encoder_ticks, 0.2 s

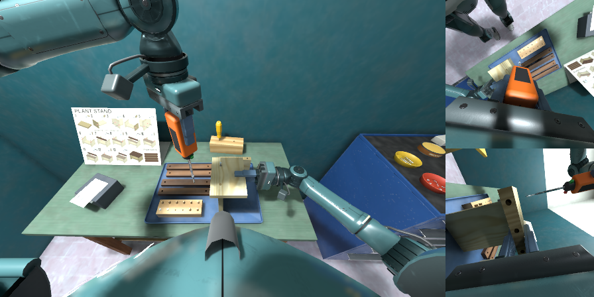R joints 20 37 -41 88 135 -58 -9, 415 -54 198, 1 100 -1, 0 1 100, 18. L joints 110 32 -84 111 112 -100 37, 367 90 433, 0 1 -100, 70 71 1, 42. Torso joints 493. Base. Head 0 45. Camera 110 0 644, 71 0 -71, 0 -100 0
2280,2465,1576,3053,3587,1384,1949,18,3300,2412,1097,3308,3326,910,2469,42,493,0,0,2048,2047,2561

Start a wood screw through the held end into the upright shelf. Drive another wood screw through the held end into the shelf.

2283,2470,1570,3056,3575,1391,1956,0,3304,2309,1092,3237,3321,926,2499,32,493,0,0,2048,2048,2561
